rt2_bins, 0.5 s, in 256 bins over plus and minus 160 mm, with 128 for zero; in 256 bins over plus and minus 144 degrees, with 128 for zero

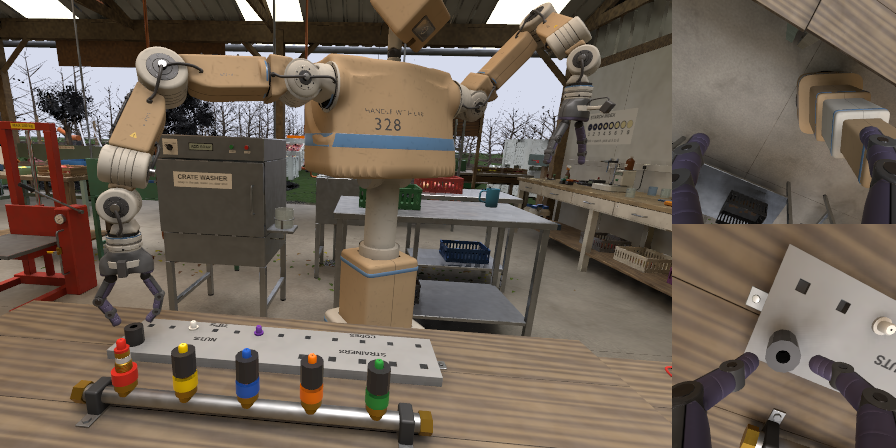R 103 -662 916, -1 0 -100, 14 99 0, 43, tips 0 -30 146, 0 30 146. L 303 359 1261, 0 0 -100, 0 -100 0, 126, tips 0 75 146, 0 -74 147. Base. Camera 848 -580 1275, -87 44 -23, 44 90 4

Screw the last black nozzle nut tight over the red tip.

0 129 127 121 128 128 128 168 128 128 128 128 128 128 128 128 128 128 128 128 0 128 128 128 128 128 128 128 128 128
